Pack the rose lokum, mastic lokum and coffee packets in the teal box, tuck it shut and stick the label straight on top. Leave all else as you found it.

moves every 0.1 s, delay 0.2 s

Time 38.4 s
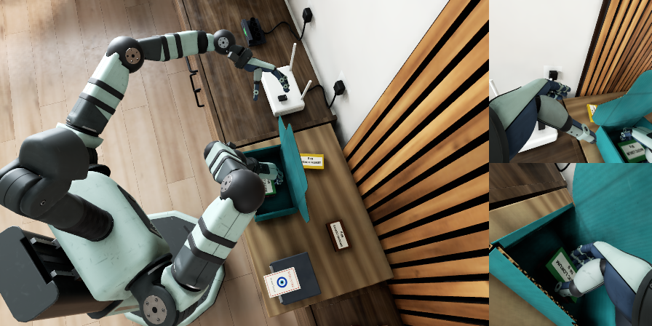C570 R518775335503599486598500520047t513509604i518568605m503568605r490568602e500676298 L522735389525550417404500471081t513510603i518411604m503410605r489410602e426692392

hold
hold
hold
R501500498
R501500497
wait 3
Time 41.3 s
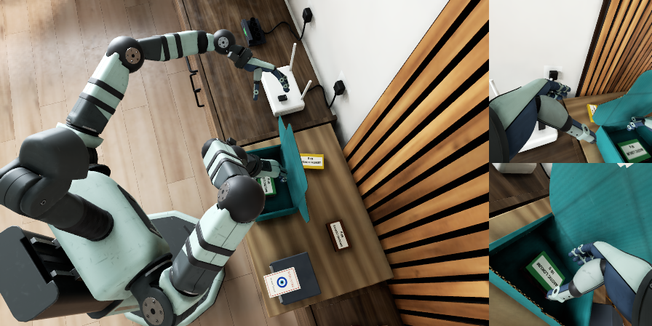C570 R519760333503599487598500519072t513497604i518581605m503582605r489582602e499665290 L522735389525550417404500471081t513510603i518411604m503410605r489410602e426692392

R504451478502500501500
R505454473503499501500
R504458467504499502500
R507469460506498503500e511492438
R514483454509496503500e524507428
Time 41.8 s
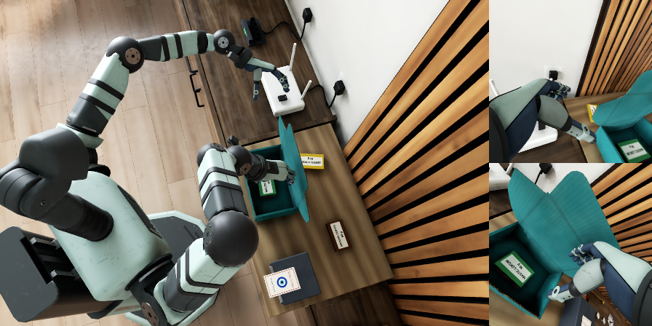C570 R522733322502600491598500519072t513497604i518581605m503582605r489582602e495648268 L522735389525550417404500471081t513510603i518411604m503410605r489410602e426692392

R525497455510495503500e530520428
R536507463510495502500e530530437
R543513473509496502500
R546516479508498501500
R545520483507499500500
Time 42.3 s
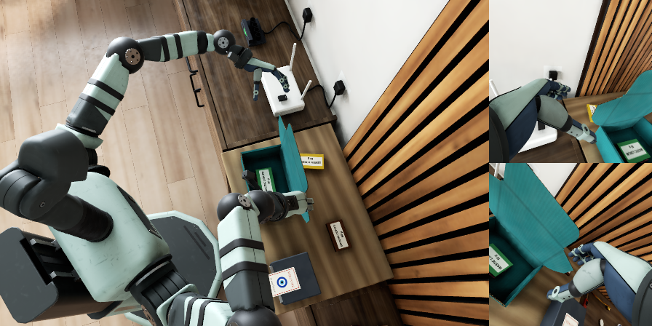C570 R532726302498600507596501527072t513497604i518581605m503582605r489582602e506653231 L522735389525550417404500471081t513510603i518411604m503410605r489410602e426692392

R543525484506500499500
R540530485506500499500
R537534485505501499500
R534537486504501499500
R531539487503501499500
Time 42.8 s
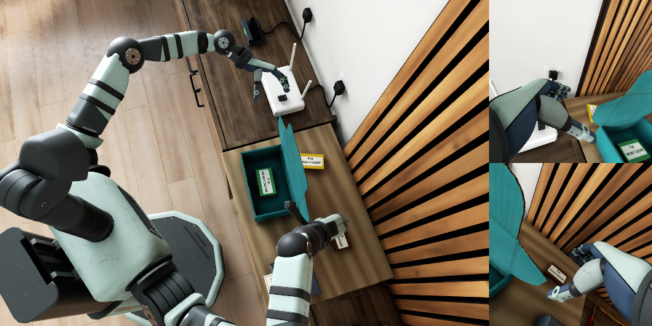C570 R556738293496598519596498529072t513497604i518581605m503582605r489582602e516673214 L523735389525550417404500471081t513510603i518411604m503410605r489410602e426692392

R527540488503502499500
R523540490503502500500
R517534493
R509524497501500499500
R503513500
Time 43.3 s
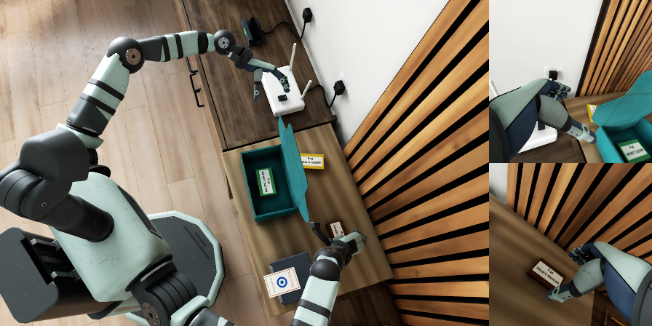C570 R573760286497597525597497526072t513497604i518581605m503582605r489582602e521687210 L523735389525550417404500471081t513510603i518411604m503410605r489410602e426692392

hold
hold
R498499500
hold
R499502501
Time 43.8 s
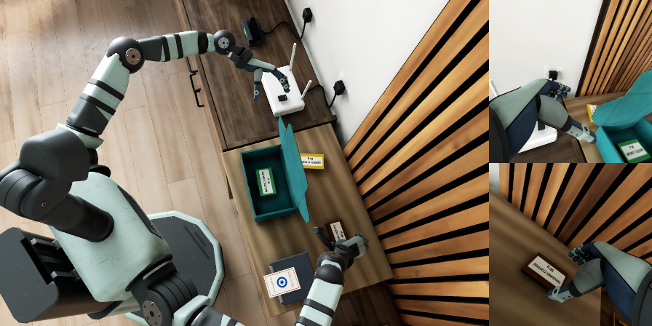C570 R575767286497597526597496526072t513497604i518581605m503582605r489582602e523690211 L523735389525550417404500471081t513510603i518411604m503410605r489410602e426692392

R500505502
R501512503500499500500
R502519505
R501522506500499500500
R500519506
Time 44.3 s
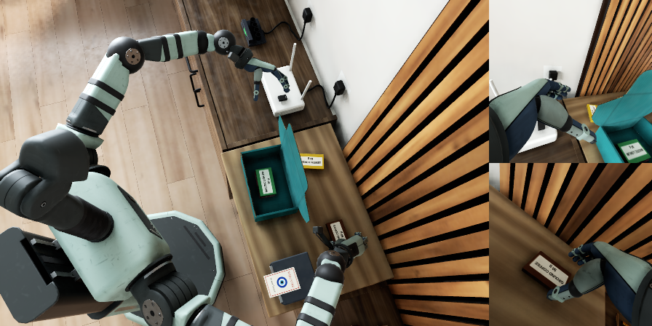C570 R576771287497597526596496526072t513497604i518581605m503582605r489582602e524691213 L523735389525550417404500471081t513510603i518411604m503410605r489410602e426692392

R499514504
R499508502
R498503501
R498503500
hold
